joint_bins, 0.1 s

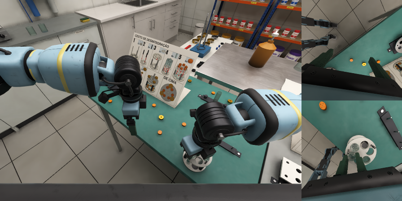R joints 96 43 -101 134 -104 83 -108, 300 -152 89, 0 -1 -100, 35 -94 1, 23. L joints 110 23 -102 106 -86 79 -9, 410 59 150, 0 -1 -100, 100 -1 0, 110. Torso joints 496. Base. Head 0 47. Camera 121 0 561, 68 0 -73, 0 -100 0

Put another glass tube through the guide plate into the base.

130 128 130 129 131 129 128 1 128 128 128 128 128 128 128 255 128 128 128 128 128 128
